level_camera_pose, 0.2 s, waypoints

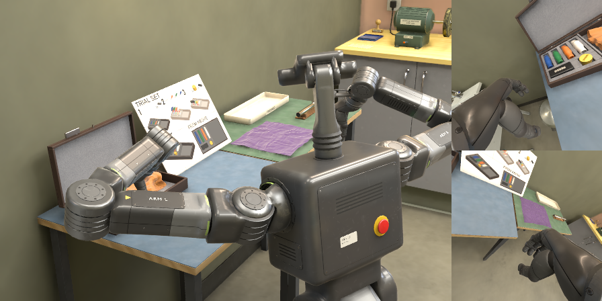R 327 689 1801, 0 100 0, -42 0 91, 27, tips 15 26 124, 21 68 125, 4 68 125, -13 67 122, -28 70 110. L -267 735 1434, 0 100 0, 96 0 -27, 78, tips 15 0 124, 24 -93 125, 6 -93 125, -10 -40 66, -21 -39 59. Base. Camera 862, -1 37 93, 100 2 0
R582672700500600500458500591027t500500500i500500500m500500500r500500500l500500500 L433684609500600500596500473078t500500500i500500500m500500500r500500500l500500500 B500500500

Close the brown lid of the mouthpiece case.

R582672700500600499458501591026t500501500i500501500 L432681613497600501595503470066t500491500i500508500m500508500
